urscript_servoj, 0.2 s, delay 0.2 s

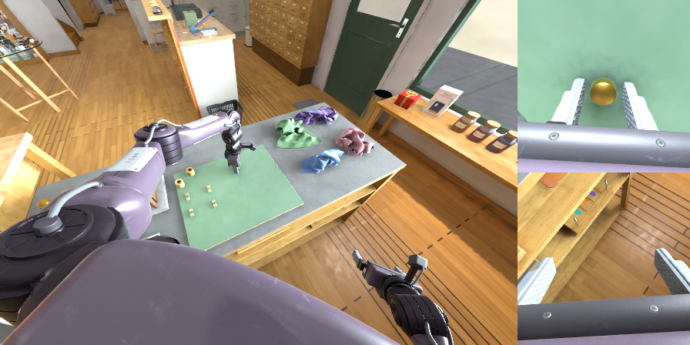R joints -46 19 7 136 -12 -49 27, 370 -259 99, 64 0 -77, 1 -100 0, 110. L joints 67 36 -84 44 -72 -7 25, 578 359 26, 0 0 -100, -94 -33 0, 41. Torso joints 798. Base. Camera 122 32 701, 55 25 -79, 41 -91 0
servoj([-0.8014, 0.3293, 0.1166, 2.3681, -0.2125, -0.8509, 0.4752]) # right
rq_move(0) # right
servoj([1.1730, 0.6281, -1.4579, 0.7625, -1.2492, -0.1290, 0.4360]) # left
rq_move(159) # left
set_torso([0.798])
set_base([0.000, 0.000, 0.0000])

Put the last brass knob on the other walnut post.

rq_move(245) # left
set_base([0.000, 0.000, 0.0002])
